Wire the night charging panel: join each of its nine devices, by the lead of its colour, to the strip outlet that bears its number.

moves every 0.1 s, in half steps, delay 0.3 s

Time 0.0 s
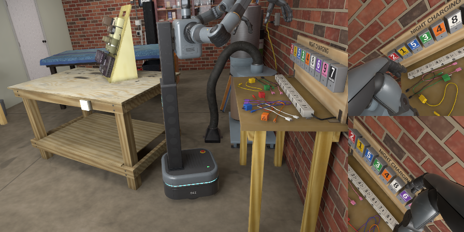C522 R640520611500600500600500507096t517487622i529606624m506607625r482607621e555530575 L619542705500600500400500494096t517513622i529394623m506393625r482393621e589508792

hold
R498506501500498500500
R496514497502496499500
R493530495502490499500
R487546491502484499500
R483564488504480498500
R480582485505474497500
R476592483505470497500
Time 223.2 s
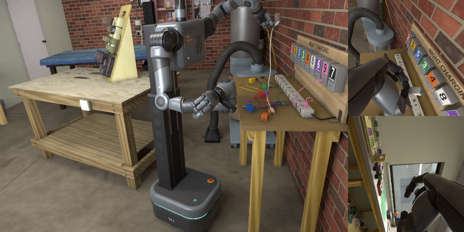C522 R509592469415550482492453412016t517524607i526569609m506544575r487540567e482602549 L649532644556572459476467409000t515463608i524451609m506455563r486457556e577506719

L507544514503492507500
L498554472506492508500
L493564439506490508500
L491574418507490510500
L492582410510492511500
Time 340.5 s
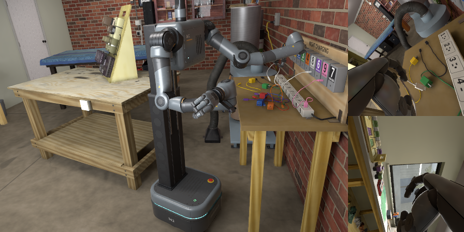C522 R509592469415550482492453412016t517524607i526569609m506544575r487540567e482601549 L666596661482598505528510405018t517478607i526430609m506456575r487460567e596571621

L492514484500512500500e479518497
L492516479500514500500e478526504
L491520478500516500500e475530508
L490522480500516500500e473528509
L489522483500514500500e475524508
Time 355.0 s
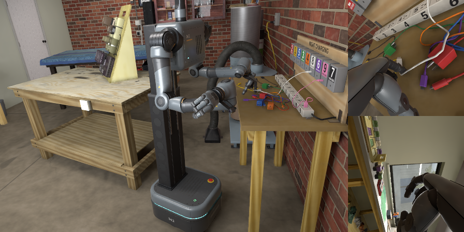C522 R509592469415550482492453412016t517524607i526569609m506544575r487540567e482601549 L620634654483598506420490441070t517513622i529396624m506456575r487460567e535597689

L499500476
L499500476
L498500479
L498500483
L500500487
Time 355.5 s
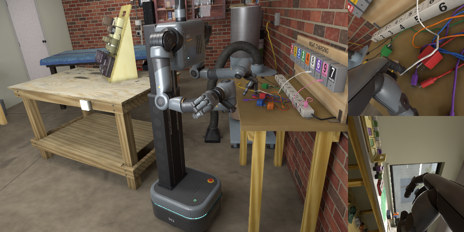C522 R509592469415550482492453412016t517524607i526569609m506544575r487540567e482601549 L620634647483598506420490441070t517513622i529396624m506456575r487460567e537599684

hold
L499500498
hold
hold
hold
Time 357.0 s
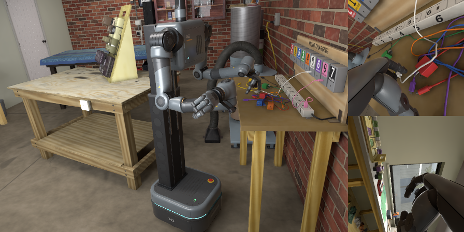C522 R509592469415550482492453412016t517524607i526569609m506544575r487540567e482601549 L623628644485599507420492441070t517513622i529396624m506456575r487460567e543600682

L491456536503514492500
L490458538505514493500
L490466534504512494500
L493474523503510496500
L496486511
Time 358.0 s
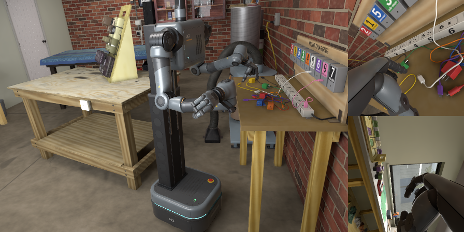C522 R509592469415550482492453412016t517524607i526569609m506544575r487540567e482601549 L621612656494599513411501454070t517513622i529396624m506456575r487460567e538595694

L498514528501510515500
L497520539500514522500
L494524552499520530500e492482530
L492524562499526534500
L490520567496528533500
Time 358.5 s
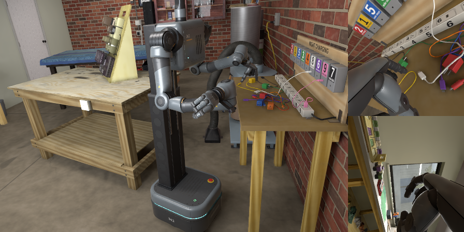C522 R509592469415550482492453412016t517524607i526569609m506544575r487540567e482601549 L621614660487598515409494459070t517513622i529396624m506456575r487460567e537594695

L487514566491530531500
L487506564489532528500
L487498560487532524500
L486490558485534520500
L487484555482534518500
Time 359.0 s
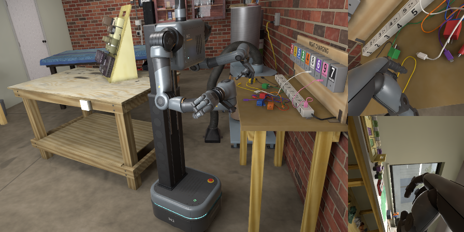C522 R509592469415550482492453412016t517524607i526569609m506544575r487540567e482601549 L617619677463591517408465485070t517513622i529396624m506456575r487460567e535589703

L489478550479536512500
L489472545479536508500
L491464540479538502500e489476523
L491458537479538497500e488462535
L492450535478540495500e490466529
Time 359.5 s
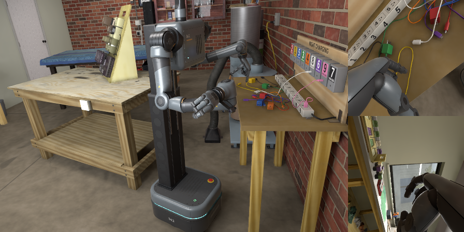C522 R509592469415550482492453412016t517524607i526569609m506544575r487540567e482601549 L613615692454587517415452521070t517513622i529396624m506456575r487460567e532584709

L492446530478540491500e493478517
L494442525478540486500e488470521
L496440520479538484500e491470522
L498446514483532484500e496484511
L498456510487526486500
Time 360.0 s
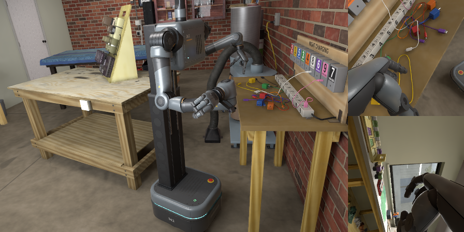C522 R509592469415550482492453412016t517524607i526569609m506544575r487540567e482601549 L612603701466593514428464560070t517513622i529396624m506456575r487460567e528576716

L499470507491518491500
L500482504493512495500
L501490502
hold
hold
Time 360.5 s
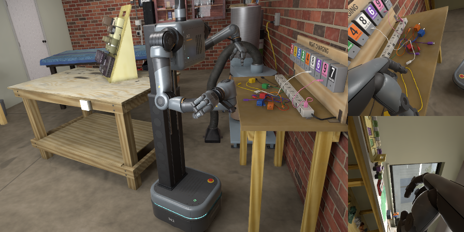C522 R509592469415550482492453412016t517524607i526569609m506544575r487540567e482601549 L611591704481598509443481580070t517513622i529396624m506456575r487460567e527572718

hold
R500496500 L500496500
R500484500e500486500 L500486500e498484501
R500468500e500468500 L500470500e497468499
R500456500e500458500 L498456501e500458500
R500448500e501458497 L497446499e503456501
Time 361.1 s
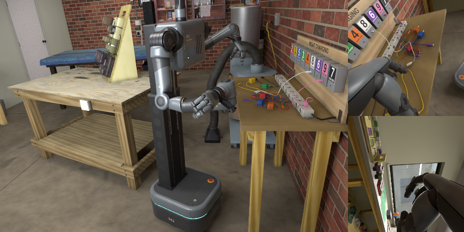C522 R509591469415550482492453412016t517524607i526569609m506544575r487540567e482601549 L612589704482598508444482581070t517513622i529396624m506456575r487460567e528572719

R500452500e501458497 L499452498e501458502
R500458500e500458500 L502458499e500458500
R500460500e500458500 L500460500e500458500
R500458500e500458500 L500458500e500458500
R500458500e500458500 L500458500e500458500
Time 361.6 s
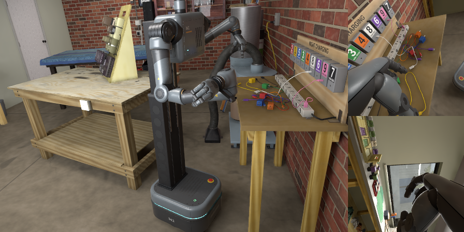C522 R509578469415550482492453412016t517524607i526569609m506544575r487540567e482589549 L611576704482598509444482581070t517513622i529396624m506456575r487460567e528559719

R499460498e498458501 L500460500e499458498
R500470500e497458504 L500470500e496460495
R500486500e497474504 L500486500e494476496
hold
hold
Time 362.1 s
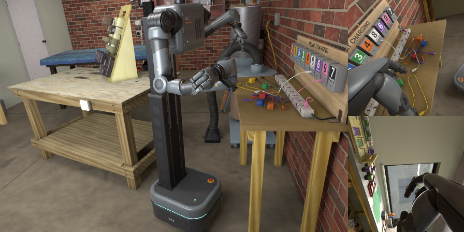C522 R509568469415550482492453412016t517524607i526569609m506544575r487540567e482579549 L612566704482598508444482581070t517513622i529396624m506456575r487460567e528550719

hold
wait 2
B500500502
B500500507
B500500513
B500500520
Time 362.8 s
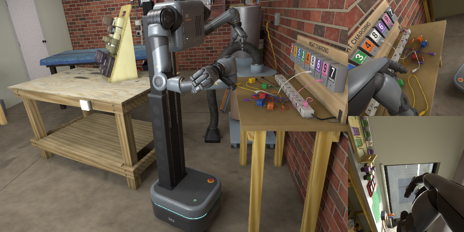C522 R509567469415550482492453412016t517524607i526569609m506544575r487540567e482576549 L611565704482598508443482581070t517513622i529396624m506456575r487460567e528547718

B500500526
L499500503 B500500531
B500500536
L498500501 B500500541
R501500502 B500500546
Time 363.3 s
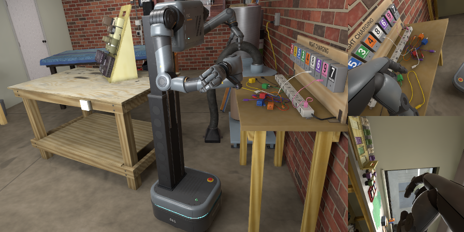C522 R519567470417550476497453412016t517524607i526569609m506544575r487540567e486576548 L606565711481598507438482577070t517513622i529396624m506456575r487460567e523547720

B500500550
B500500555
R502500499 B500500560
L498500501 B500500564
B500500567
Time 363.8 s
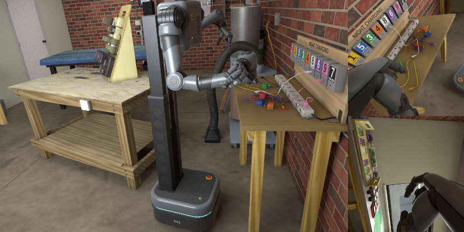C522 R545567476422550462512453413016t517524607i526569609m506544575r487540567e498576547 L590565728480598504426482565070t517513622i529396624m506456575r487460567e507547722

B500500571
B500500575
R501498502 B500500578
B500500580
B500500582
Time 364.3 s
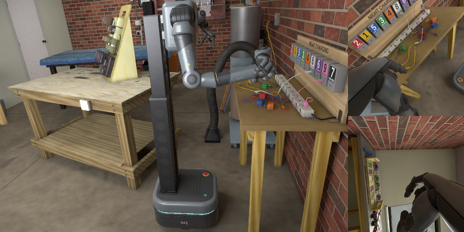C522 R581567491434550444534453418016t517524607i526569609m506544575r487540567e517576549 L561565747480598499412482545070t517513622i529396624m506456575r487460567e483547721

B500500584
B500500585
L498498501 B500500586
B500500587
B500500587
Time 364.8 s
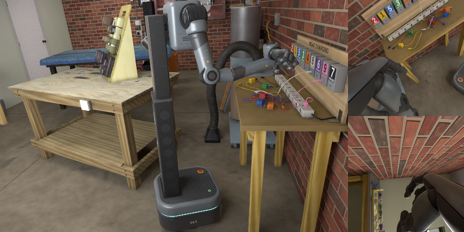C522 R617567522454550427557453432016t517524607i526569609m506544575r487540567e539576557 L521565760481598493403482516070t517513622i529396624m506456575r487460567e455547711

B500500587
B500500586
B500500585
B500500584
B500500582
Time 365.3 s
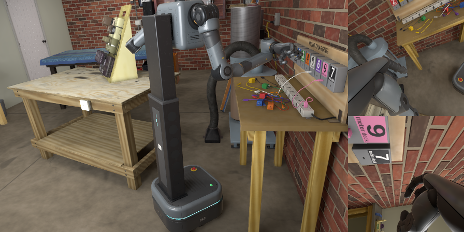C522 R643567565479550416575453454016t517524607i526569609m506544575r487540567e558576573 L476565759484598487403482484070t517513622i529396624m506456575r487460567e429547692

B500500579
B500500576
L502500499 B500500574
B500500571
B500500567
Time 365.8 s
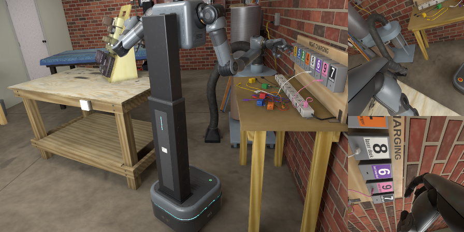C522 R655567616508550414586453482016t517524607i526569609m506544575r487540567e573576598 L432565744490598483413482453070t517513622i529396624m506456575r487460567e409547662

R499500498 B500500562
B500500558
R501500497 B500500553
B500500549
B500500544
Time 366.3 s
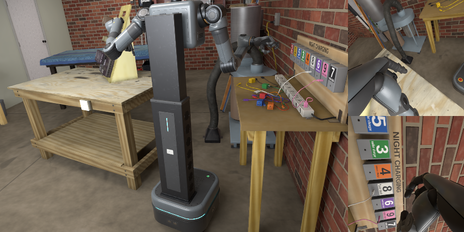C522 R652567654529550418588453503016t517524607i526569609m506544575r487540567e577576616 L405565724494598481428482433070t517513622i529396624m506456575r487460567e403547639

B500500539
L501500502 B500500533
B500500528
R502500499 B500500522
B500500517
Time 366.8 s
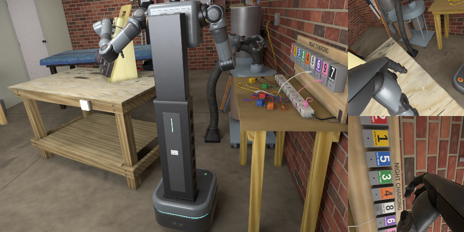C522 R646567676541550424587453517016t517524607i526569609m506544575r487540567e577576627 L391565708497598480438482423070t517513622i529396624m506456575r487460567e402547625

R501500497 L503500501 B500500511
hold
B505500501
B515500500
R502502504 B529500499
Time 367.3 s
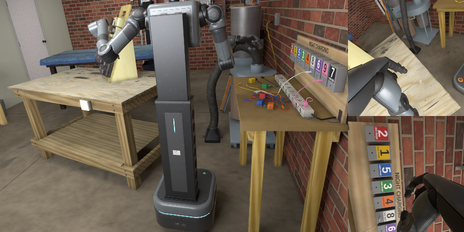C522 R642567686546550427585453522016t517524607i526569609m506544575r487540567e577576633 L386565701498598480444482419070t517513622i529396624m506456575r487460567e402547618

B541500499
B552500499
B559500499
B562500499
B561500500
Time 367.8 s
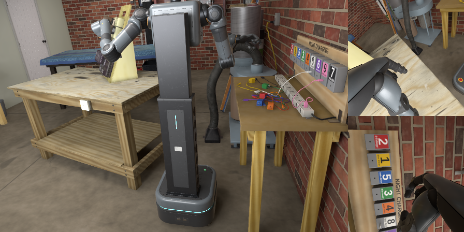C522 R646567698547550427585453522016t517524607i526569609m506544575r487540567e579576643 L389565714499598480444483419070t517513622i529396624m506456575r487460567e405547628

B557500500
B551500500
B542500500
B530500500
B516500500
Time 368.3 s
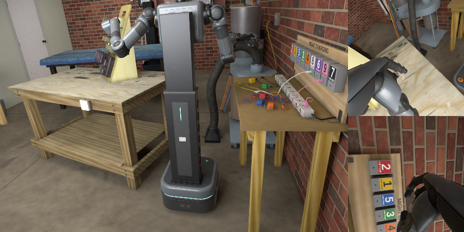C522 R654567731546550427586453522016t517524607i526569609m506544575r487540567e588576675 L398565747498598480444482419070t517513622i529396624m506456575r487460567e413547660

B504500497
B499500488
B499500475
R502500499 L503498501 B500500461
R505504506 B500500450
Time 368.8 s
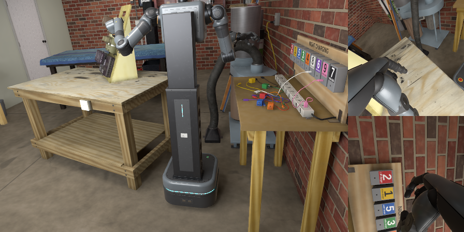C522 R657567739545550426586453521016t517524607i526569609m506544575r487540567e591576687 L402565758498598480443482420070t517513622i529396624m506456575r487460567e416547674

R506504504 L504500509 B500500440
B500500433
L500498496 B500500428
R497498495 B500500425
R499500498 B500500423
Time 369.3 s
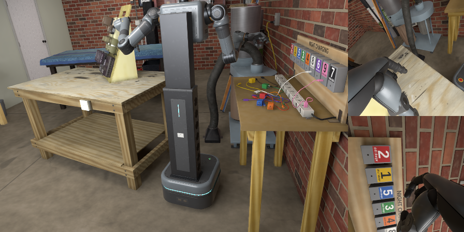C522 R666567715533550419588453507016t517524607i526569609m506544575r487540567e591576676 L417565776495598480430482431070t517513622i529396624m506456575r487460567e416547688

B500500424
B500500428
B500500435
B500500443
B500500453
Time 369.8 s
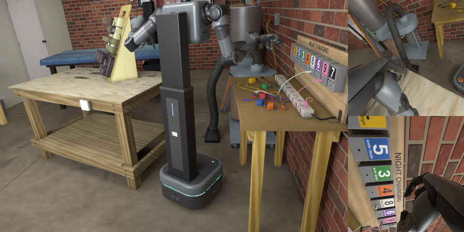C522 R669567670509550414587453482016t517524607i526569609m506544575r487540567e587576654 L447565799490598482414482453070t517513622i529396624m506456575r487460567e423547715

R499498503 B500500464
L498502501 B500500477
B500500490
R499500503 L496500500
hold
